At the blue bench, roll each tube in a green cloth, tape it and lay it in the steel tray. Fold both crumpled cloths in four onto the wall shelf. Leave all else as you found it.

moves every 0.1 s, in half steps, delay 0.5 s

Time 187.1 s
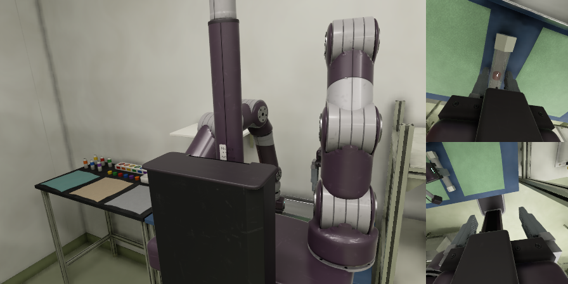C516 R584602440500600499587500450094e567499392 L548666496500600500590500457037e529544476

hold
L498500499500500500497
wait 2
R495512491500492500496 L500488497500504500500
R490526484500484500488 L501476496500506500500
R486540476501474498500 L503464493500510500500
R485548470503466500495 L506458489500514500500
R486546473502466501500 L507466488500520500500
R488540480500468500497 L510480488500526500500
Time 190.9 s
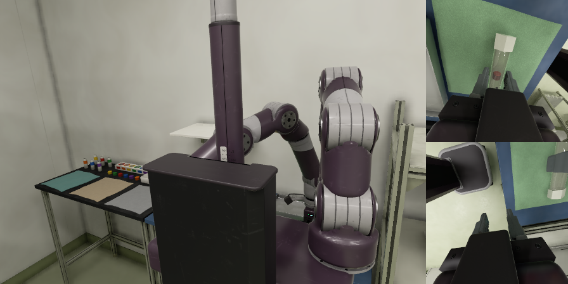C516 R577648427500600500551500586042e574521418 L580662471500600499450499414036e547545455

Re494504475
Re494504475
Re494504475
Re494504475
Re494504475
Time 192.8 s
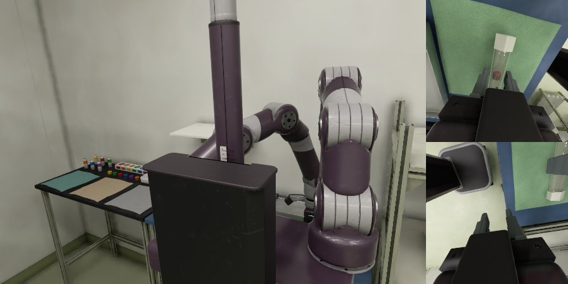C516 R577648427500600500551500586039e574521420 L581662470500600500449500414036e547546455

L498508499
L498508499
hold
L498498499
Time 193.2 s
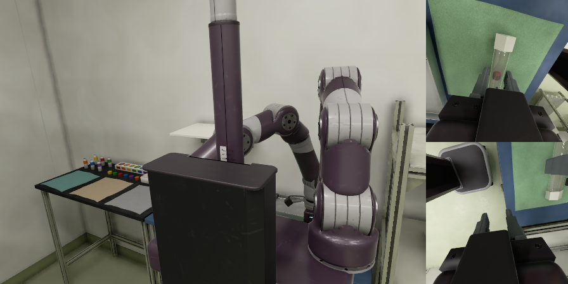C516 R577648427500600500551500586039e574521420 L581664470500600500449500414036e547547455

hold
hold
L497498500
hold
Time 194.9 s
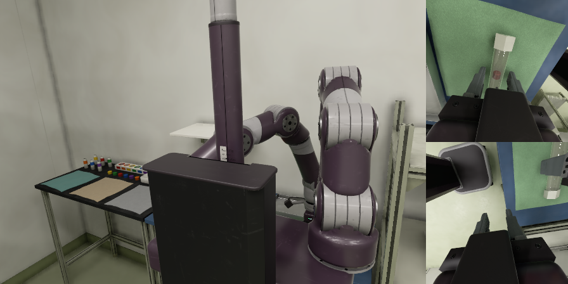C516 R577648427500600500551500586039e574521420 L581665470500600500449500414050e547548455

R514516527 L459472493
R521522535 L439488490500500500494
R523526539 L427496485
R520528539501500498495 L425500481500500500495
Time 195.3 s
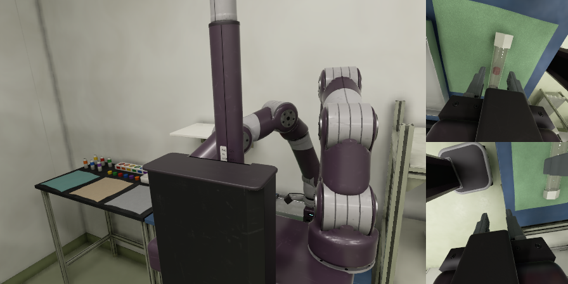C516 R577649428500600500551500586039e575521420 L580660470501600500449501414050e546544455

R518532535 L434514477
R516536528 L445530476
R514534521 L461536479
R509524518 L474530484
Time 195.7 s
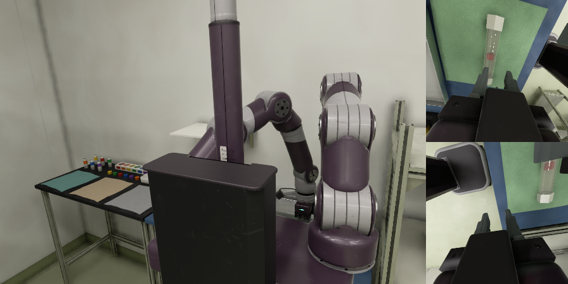C516 R581653434500600500551500586036e578525426 L571655469501600500449501414037e541537454

R504512508 L485516490
L494504495502500501497
hold
L498498499500500500500
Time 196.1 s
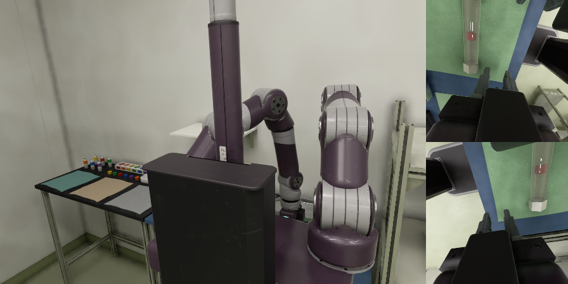C516 R585661441500600500551500586031e581533432 L558659464501600500449500414032e539534455

Re506498512
hold
hold
hold
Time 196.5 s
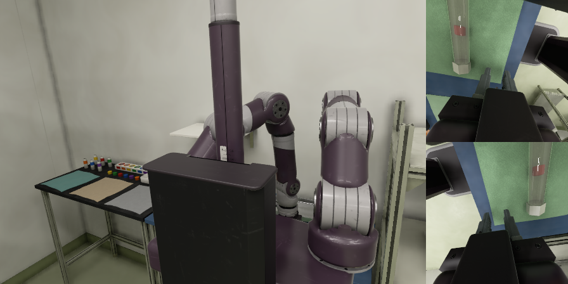C516 R586663443500600500551500586031e582537433 L555663462500600501449501414029e540537455

R499506502 L500506500
R501514506 L500514503
R504518508 L502518504
R505516507 L502516504
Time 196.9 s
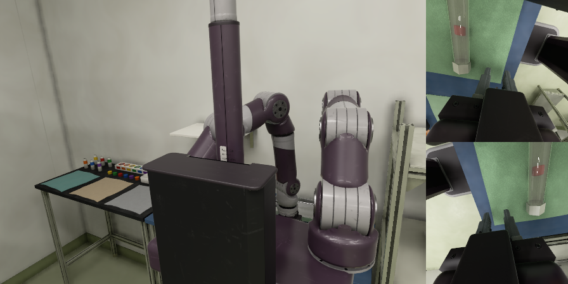C516 R586663443500600500551500586031e582536434 L555663463500600500449500414029e540537455

R502508504 L500510500
hold
L498498499
hold
hold
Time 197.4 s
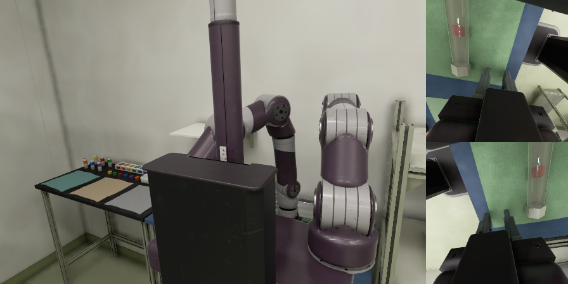C516 R586666444500600500551500586031e583539435 L556665463500600500449500414029e541540456

R498502499 L498500499
L498502499
R498502499 L498504499
R498502499 L498504499
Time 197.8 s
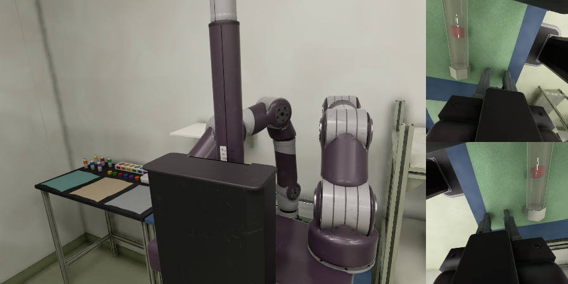C516 R587667444500600500551500586031e583540435 L556667463500600500449500414029e542541456

R498504499 L498504499
R498504499 L498504499
R498504499 L498504499
R498504499500500500497 L498504499
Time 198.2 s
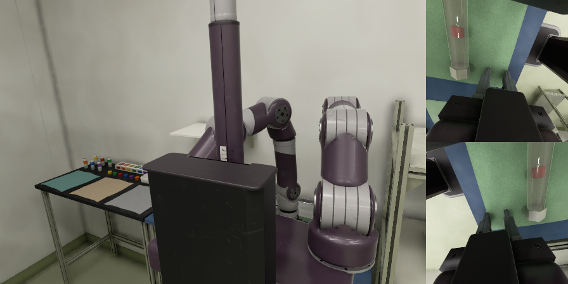C516 R587668444500600500551500586031e583541435 L556667463500600500449500414029e542541456

hold
hold
hold
R500502500502500501497 L497504500500500500495
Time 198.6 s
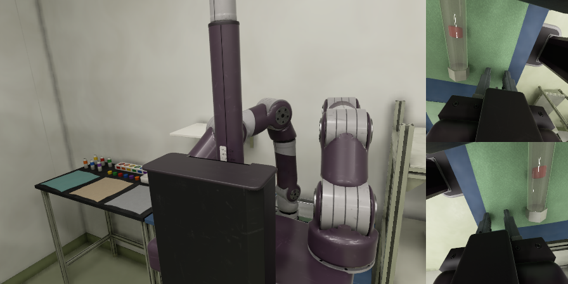C516 R587668444500600500551500586031e583541435 L556668463500600500449500414029e542542456

R500502500502500501497
hold
L498502499
hold
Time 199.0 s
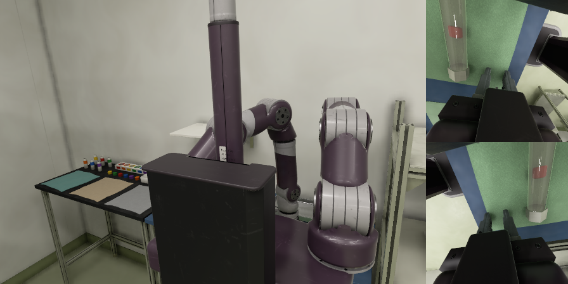C516 R587668444500600500551500586028e583542435 L556668463500600500449500414029e542543456

hold
R498502499501500498494 L498504499500500500495
hold
R500502500
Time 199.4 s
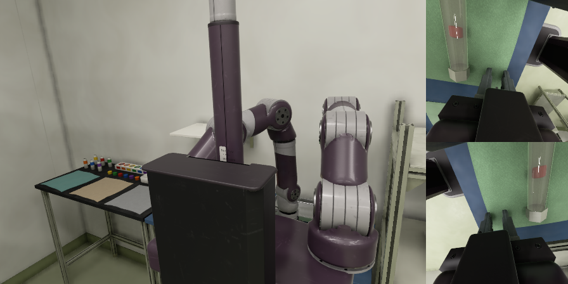C516 R587668444500600500551500586025e584541437 L556668463500600500449500414024e542543457

R500502500500500500500 L497502500
R500502500500500500495 L498502499501500498495
hold
L498504499
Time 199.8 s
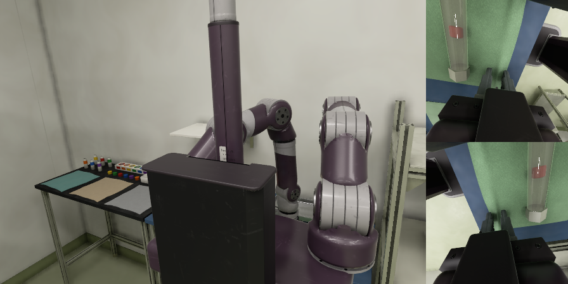C516 R587668444500600500551500586019e584541437 L556668463500600500449500414020e542543456

hold
R498502499500500500495 L498504499500500500495
hold
L500502500
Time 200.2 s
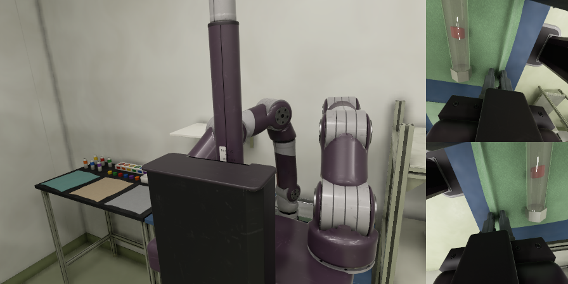C516 R587668444500600500551500586015e584541436 L556668463500600500449500414015e542542456

hold
R500504500500500500497 L498504499500500500497
hold
R498502499500500500504 L497502500500500500505
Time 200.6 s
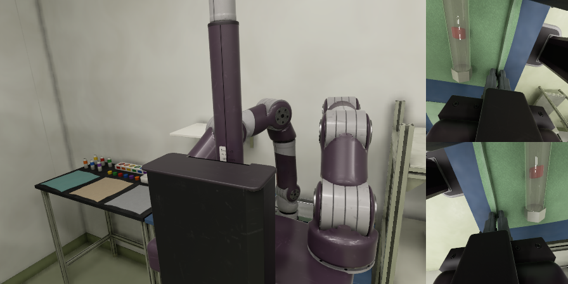C516 R587668444500600500551500586009e584541436 L556668463500600500449500414009e542543456

hold
R498502499503500500495 L498504499500500500495
hold
R498502499500500500500
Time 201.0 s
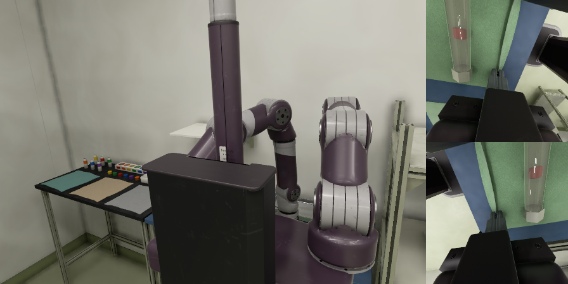C516 R587668444500600500551500586003e584541436 L556668463500600500449500414003e542543456

hold
R498504499
hold
hold
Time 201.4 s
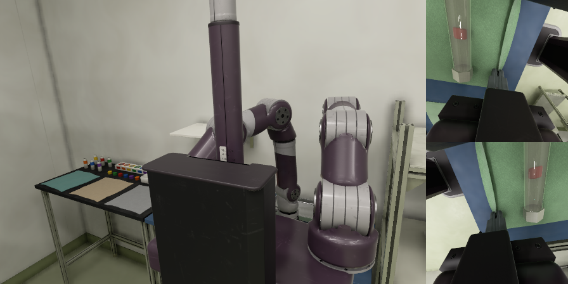C516 R587668444500600501551499586002e584541436 L556668463500600500449500414002e542543457

hold
R497498495 L495496493
R493492489 L492492488
R488486483e488490477 L488488483e501494496
R483486476498502499500e491492482 L486486476e498486486
R481490472e483494471 L483488471e499492492
R481494469 L481492469
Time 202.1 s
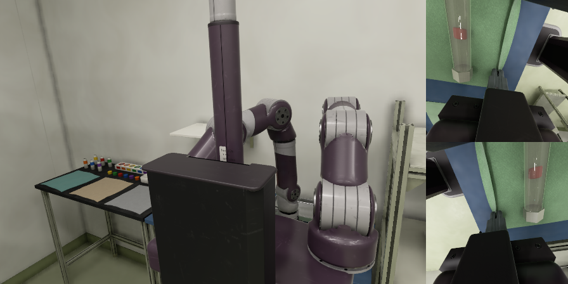C516 R587668444500600500551500586002e584541436 L556668464500600500449500414002e542543457

R481496467 L479496468
R481496467 L479496468
R481496469 L481496469
R481492469 L483492471
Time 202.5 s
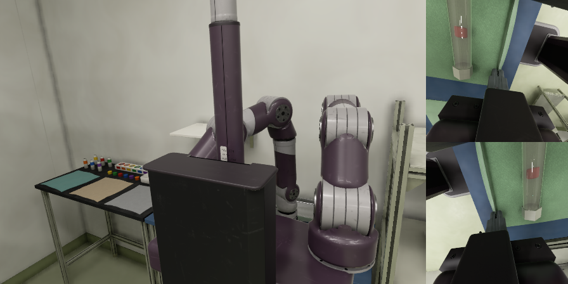C516 R584666441500600500551500586002e580539431 L554666459501600500449501414002e542539453

R483486473 L483486476
R487482482 L488480483
R497476497 L497476497499500502500
R507474511 L507474513
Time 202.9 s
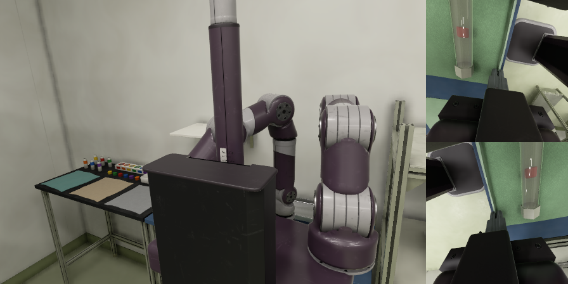C516 R581665435500600500551500586002e578539426 L550665454500600500449500414002e543538450

R512476520 L511476522
R514480524 L512480523
R511484519 L511484519
R507488513 L507490513
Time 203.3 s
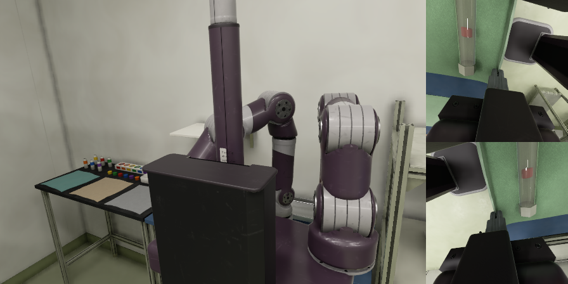C516 R578663430500600500551500586002e574536420 L547663449500600500449500414002e542535447

R504494508 L505494507
Re517490549
Re517490549
Re516490547
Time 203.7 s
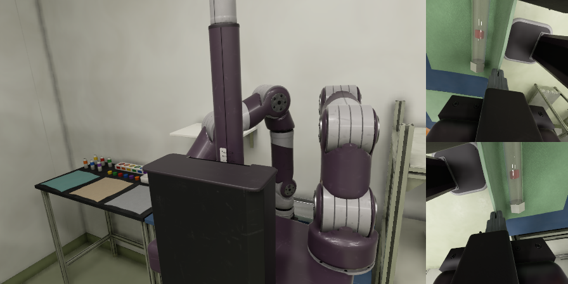C516 R580658433500600500551500586002e576532420 L549658452500600500449500414002e539531448

Re516490547
Re516490547
Re515490548
Re515490548 L497500497
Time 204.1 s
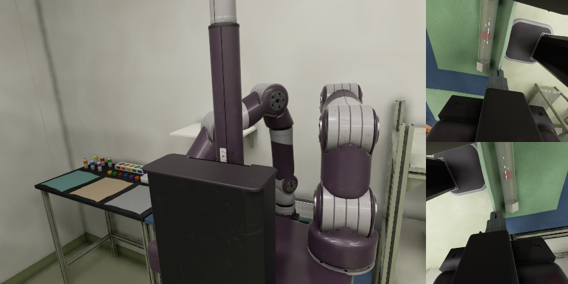C516 R582657436500600500551500586002e576531420 L551656454500600500449500414002e538530449

Re516490547
Re516490547
Re516490547
Re516490547
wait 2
R500494503 L502496504
R504492508 L504492511
R507492516 L507490516
R511492522 L509492520
R512496523 L512498523
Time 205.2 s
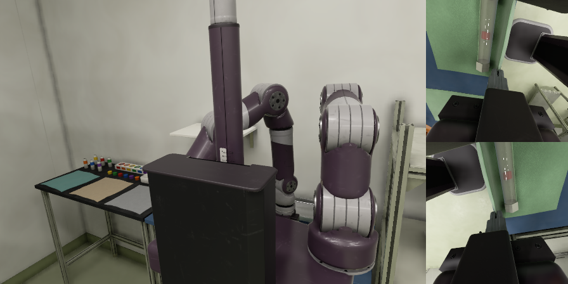C516 R582657436500600500551500586002e576531420 L551657454500600500449500414002e538531449

R512502523 L512504523
R514506521 L514506524
R514506524 L512506523
R514506524 L512506523
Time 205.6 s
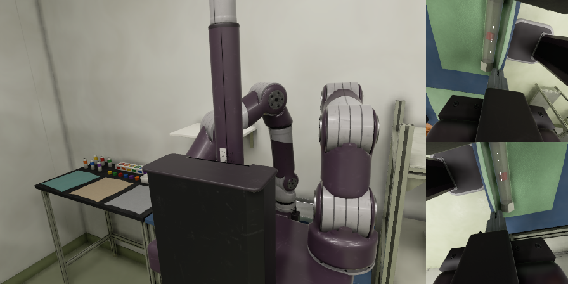C516 R583655438500600500551500586002e576531420 L552655457500600500449500414002e537530450

R511506522 L512506523
R509506518 L509506518
R507504513 L507504511
L503500505
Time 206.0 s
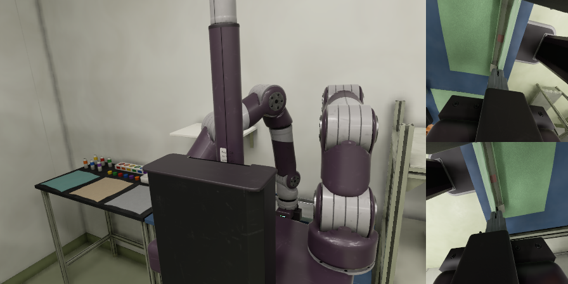C516 R586656443500600499551501586002e578532423 L555656462500600500449499414002e537531453

hold
hold
hold
R498498499500500500512 L498500499500500500512
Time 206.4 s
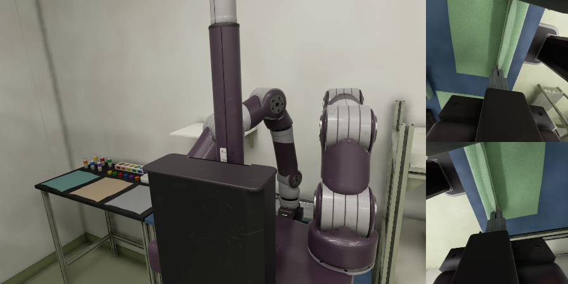C516 R589658448500600499551500586002e580535426 L558658467500600500449499414002e538534456

hold
L498498499
hold
hold
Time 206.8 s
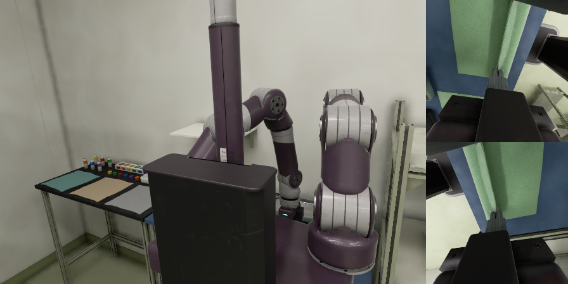C516 R589658448500600500551500586002e580535426 L558658467500600500449500414002e538534456

hold
R500498500501500498514 L498498499500500500514
hold
hold
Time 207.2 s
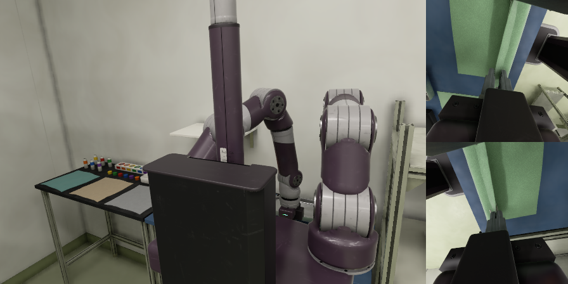C516 R589658448500600500551500586002e580535426 L558658467500600500449500414014e538534456

hold
R497500500500500500512 L498500499500500500512
hold
R498498499
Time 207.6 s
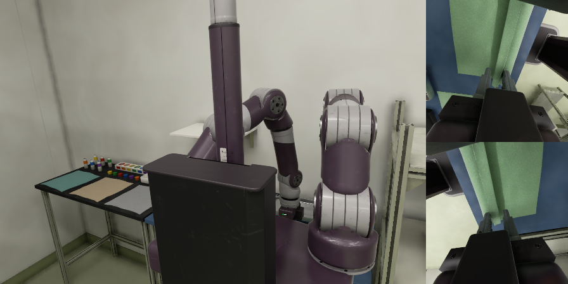C516 R589658448501600500551500586028e580535426 L558658467500600500449500414028e538534456

hold
hold
hold
hold
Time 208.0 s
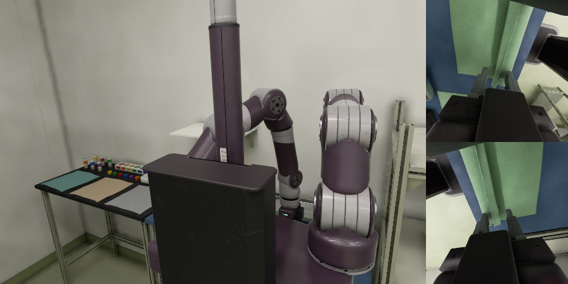C516 R589658449501600500551500586040e580535426 L558658467499600500449499414040e538535456

hold
hold
hold
hold
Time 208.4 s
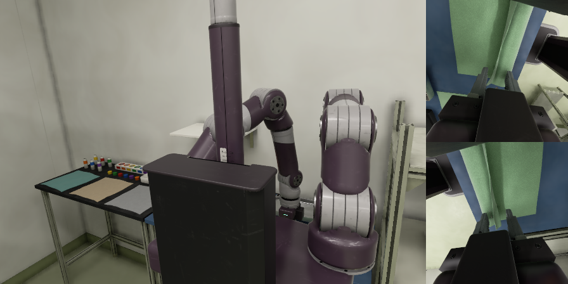C516 R589658448501600500551500586040e580535426 L558658467499600500449499414040e538535456

hold
hold
hold
hold
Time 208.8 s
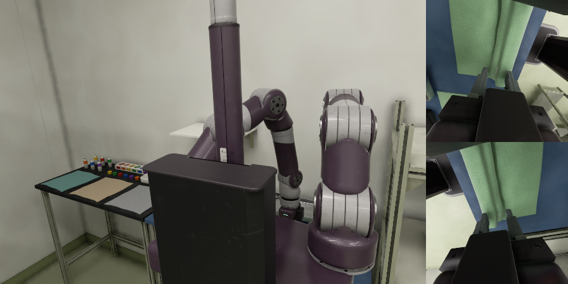C516 R589658448501600500551500586040e580535426 L558658467499600500449499414040e538535456

hold
R497498497500500500495 L497498497501500498495
R493498492 L493496492
R488496483500500500491 L488496483500500500488
R483496471 L483496473
R478498464500500500493 L478498464500500500494
R476500463 L477498461
R478500464 L478500464
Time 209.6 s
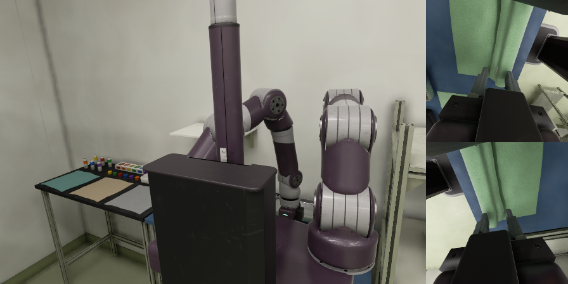C516 R589658448501600500551500586036e580535426 L558658467500600500449500414038e538534456

R484508472 L483508473
R490512484 L490514484
R495510491 L493510492
hold
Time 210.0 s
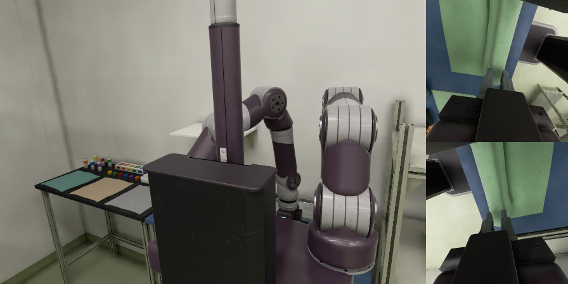C516 R586658443501600500551500586020e578533423 L555658462500600500449500414021e538533453

R497498497
hold
hold
hold
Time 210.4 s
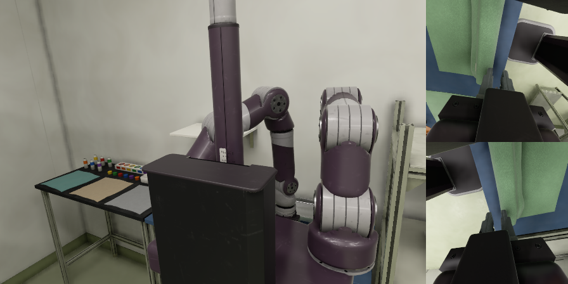C516 R583659437501600500551500586020e577534423 L552659456500600500449500414021e539533451

L500498500
hold
hold
L498500499
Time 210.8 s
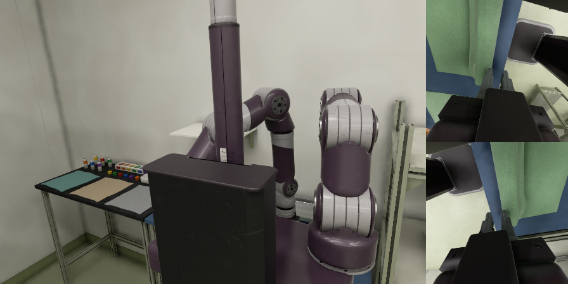C516 R582660437500600500551500586020e577534423 L552660456500600500449500414021e539534451

R498500499 L498502499
R500502500 L500502500
R500504500 L498502499
L498502499
R498500499 L498502499
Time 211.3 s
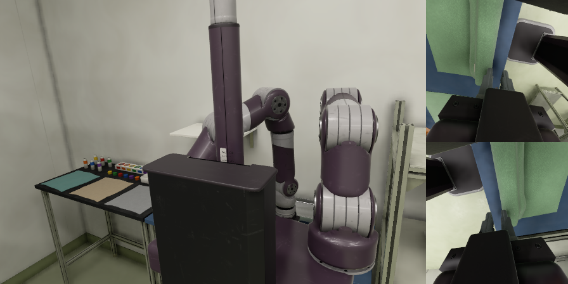C516 R582660437500600500551500586020e577534423 L552660456500600500449500414021e539534451

R497500500
R501500506 L502498507
R506498512 L506498512
R509496515 L507498516
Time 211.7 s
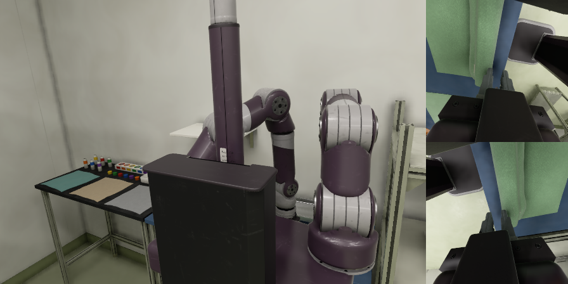C516 R583661437500600500551500586020e577535423 L552661456500600500449500414021e540534451

R509498515 L510498516
R509500515 L509500515
R507500516 L507500516
R507500516 L507500516
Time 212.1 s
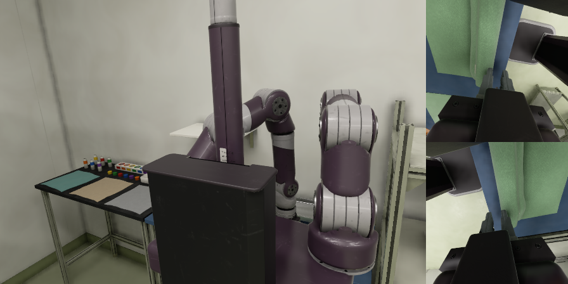C516 R583661438500600500551500586020e577535423 L552661457500600500449500414020e540535451

R509500518 L509502515
R509502515 L509502515
R509502515 L509502515
R509500518 L507502516
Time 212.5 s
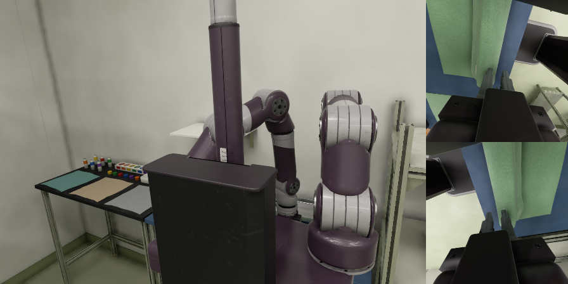C516 R585661442500600500551500586020e579536425 L555661461500600500449500414020e539536454

R507502516 L507502516
R509504515 L509504515
R509504515 L510504516
R509502515 L507502516
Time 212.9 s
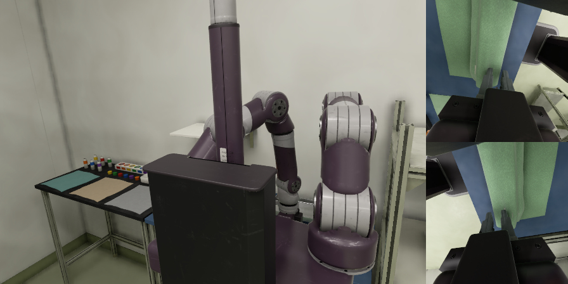C516 R587661445500600500551500586020e580537426 L557661464500600500449500414020e540536455

R507500513 L507500513
R504500508 L504500508
L500500503
hold
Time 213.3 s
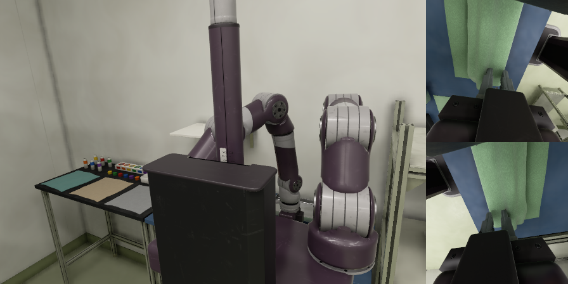C516 R590663449500600500551500586020e581539428 L559663468500600500449500414020e540539458

hold
hold
R497490497500498500500 L498490496
R496480499 L498480496500498500500
